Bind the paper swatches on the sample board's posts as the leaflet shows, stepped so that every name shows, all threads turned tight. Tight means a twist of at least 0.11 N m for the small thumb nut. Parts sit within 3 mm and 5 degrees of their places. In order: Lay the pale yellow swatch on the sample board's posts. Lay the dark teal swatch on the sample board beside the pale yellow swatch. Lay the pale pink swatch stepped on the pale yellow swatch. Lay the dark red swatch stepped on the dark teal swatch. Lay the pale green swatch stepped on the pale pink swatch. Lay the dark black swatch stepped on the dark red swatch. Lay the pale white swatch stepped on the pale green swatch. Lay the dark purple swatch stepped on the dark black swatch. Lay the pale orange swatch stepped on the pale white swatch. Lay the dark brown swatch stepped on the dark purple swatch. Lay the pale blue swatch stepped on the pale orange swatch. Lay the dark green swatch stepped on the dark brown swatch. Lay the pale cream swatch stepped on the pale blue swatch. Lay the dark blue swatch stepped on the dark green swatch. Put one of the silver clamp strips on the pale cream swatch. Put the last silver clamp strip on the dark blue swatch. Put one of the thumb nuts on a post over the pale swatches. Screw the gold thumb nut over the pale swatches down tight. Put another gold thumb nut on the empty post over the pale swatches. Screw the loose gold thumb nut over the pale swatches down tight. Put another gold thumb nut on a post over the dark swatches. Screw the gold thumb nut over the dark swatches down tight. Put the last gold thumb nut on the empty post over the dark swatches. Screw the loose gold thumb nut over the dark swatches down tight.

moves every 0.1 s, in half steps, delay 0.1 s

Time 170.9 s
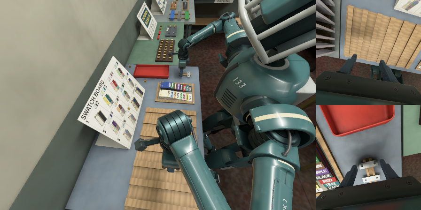C552 R535676458500600500512500599066e600600487 L506623289500600500512500599066e541594228

hold
R500500500
R500500500500500500480
hold
hold
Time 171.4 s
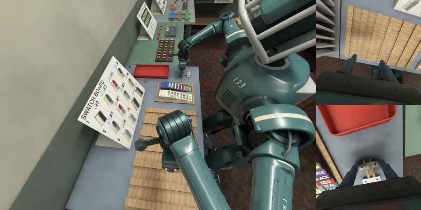C552 R535676458500600500512500599058e600600487 L506623289500600500512500599066e541594228

hold
hold
hold
R500492500
R500476500
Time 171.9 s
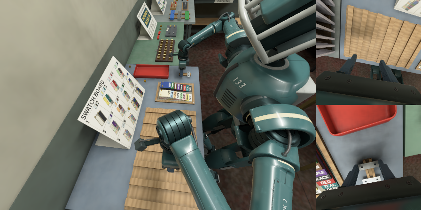C552 R535676458500600500512500599057e600600487 L506623289500600500512500599066e541594228

R497456499e509504497
R496438495e508504497
R482442477
R458462451
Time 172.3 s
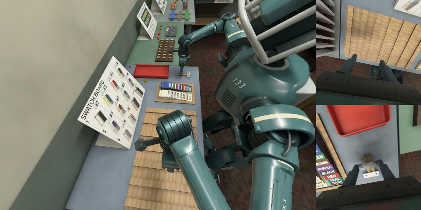C552 R534665457499600500512500599057e600600487 L506623289500600500512500599066e541594228

R440484433
R434498427e391472496
R435504425498500501500e391472488
R435504425e391474477
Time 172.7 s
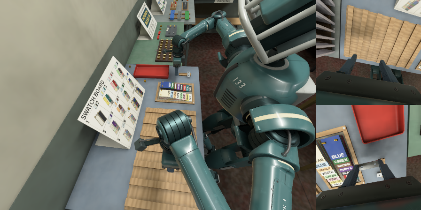C552 R521662443501600501512499599057e576595487 L506623289500600500512500599066e542594228

R437504424e398480471
R435502425e401482463
R437504424
R437506424
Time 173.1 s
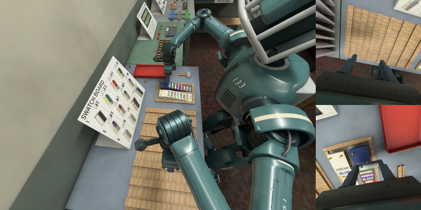C552 R505663425501600501512499599057e553591478 L506623289500600500512500599066e541594228

R441504429
R448504437
R458502451499498503500
R469502464
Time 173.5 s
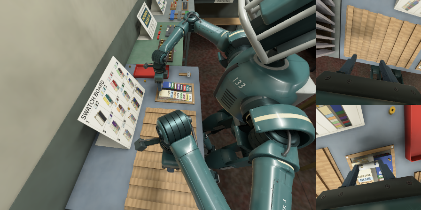C552 R493664411500600501511499599057e538591467 L506623289500600500512500599066e541594228

R480502479498500501500
R493500492
hold
hold
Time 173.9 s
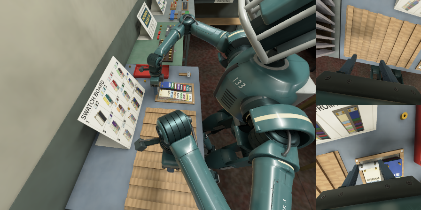C552 R491664408500600500512500599057e536592465 L506623289500600500512500599066e541594228

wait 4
R502500499
R506502500
R508504499
R510504499
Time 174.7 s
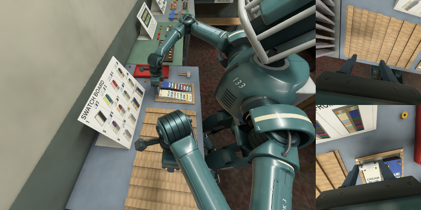C552 R492665408500600500511500599057e536592465 L506623289500600500512500599066e541594228

R510504499
R511504501
R511504501
R510502499
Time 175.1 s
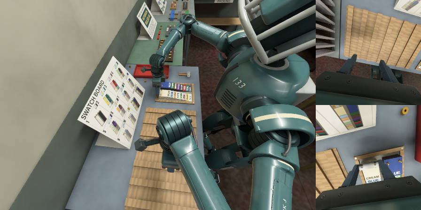C552 R494665408500600500512500599057e537592466 L506623289500600500512500599066e541594228

R510502499
R508504499
R508504499
R510504499
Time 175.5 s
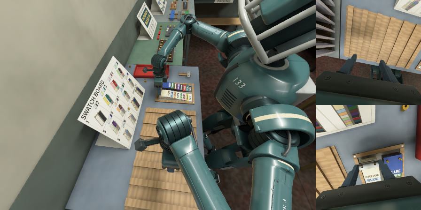C552 R496666408500600500512500599057e538592467 L506623289500600500512500599066e541594228

R508504499
R504508501
R503510501
R502510499
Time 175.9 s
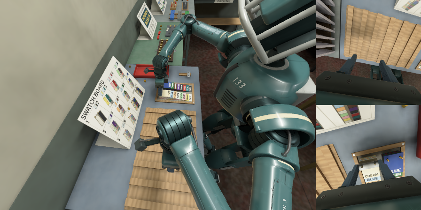C552 R498667408500600500511500599057e538593467 L506623289500600500512500599066e541594228

R500510500
R498510501
R498506501
R496502499
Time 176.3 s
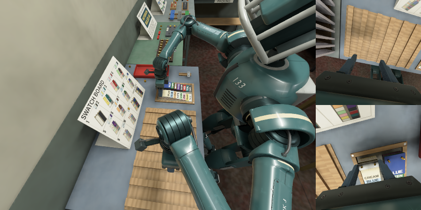C552 R498670408500600500511500599057e538594467 L506623289500600500512500599066e541594228

R498502501
R504500499
R506500498
R501502496e497492497
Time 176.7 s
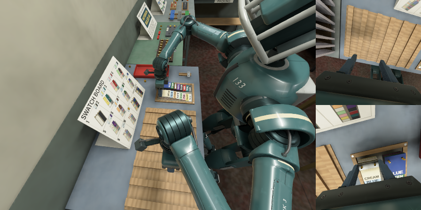C552 R498670408500600500512500599057e538594467 L506623289500600500512500599066e541594228

R499502498
R499502504
hold
R499504503
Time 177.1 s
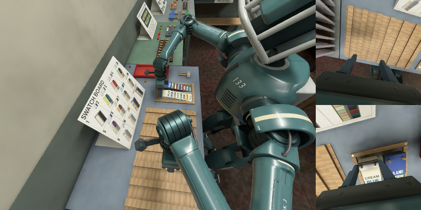C552 R498670408500600500511500599057e538593467 L506623289500600500512500599066e541594228

R500504500
hold
hold
R500500500
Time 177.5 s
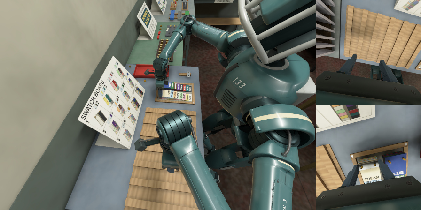C552 R498670408500600500512500599057e537593467 L506623289500600500512500599066e541594228

hold
hold
R500500500500500500510
R500500500500500500509
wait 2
R500492500
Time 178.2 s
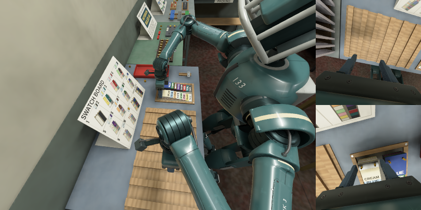C552 R498670408500600500512500599066e537593467 L506623289500600500512500599066e541594228

R500480500
R506466506
R520456521
R538464538
